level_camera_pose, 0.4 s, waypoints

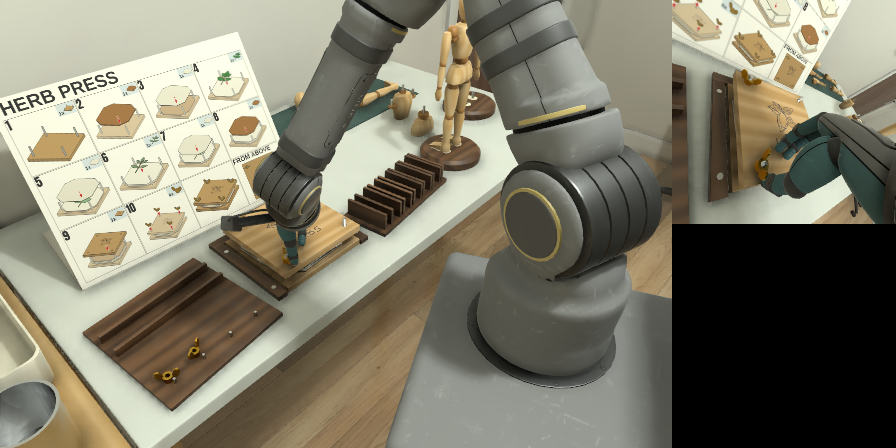R -75 527 621, 0 100 0, 1 0 100, 30, tips 12 19 104, 18 60 105, 3 61 105. Base. Camera 586, -2 61 79, 100 2 0
R481632405500600500501500600030t500500500i500500500m500500500 B500500500

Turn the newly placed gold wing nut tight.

R474628406500600500463500593030t501499500
